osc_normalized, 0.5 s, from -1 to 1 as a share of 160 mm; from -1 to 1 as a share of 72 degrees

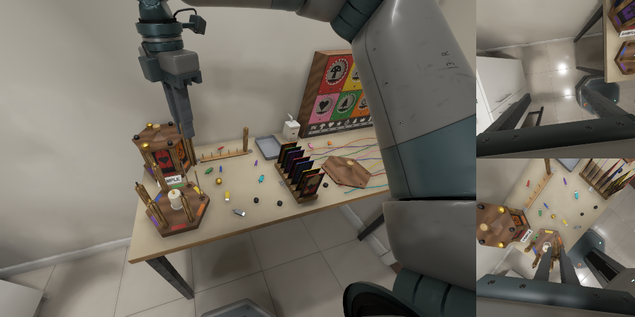R 499 6 306, 0 0 -100, -87 -50 0, 19. L 458 536 295, 0 0 -100, 0 -100 0, 128. Base. Head -16 42. Camera 134 -20 526, 71 -21 -67, -27 -96 0

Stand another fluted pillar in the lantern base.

[-0.008, 0.007, -0.100, 0.000, 0.000, 0.000, 1.00, 0.000, 0.000, 0.000, 0.000, 0.000, 0.000, -1.00, 0.000, 0.000, 0.000, 0.000, 0.000]
